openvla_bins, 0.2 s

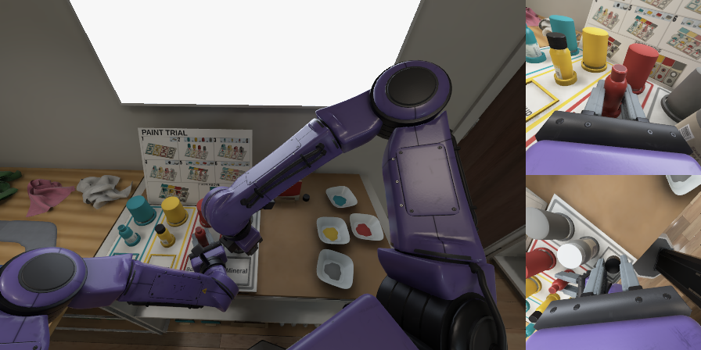R -39 188 550, 14 59 79, 72 49 -49, 26. L -204 202 677, -46 -44 77, 88 -33 34, 32. Base. Camera 683, 0 -71 -70

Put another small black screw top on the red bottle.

120 119 126 128 107 107 44 128 128 128 128 128 128 65 128 128 128
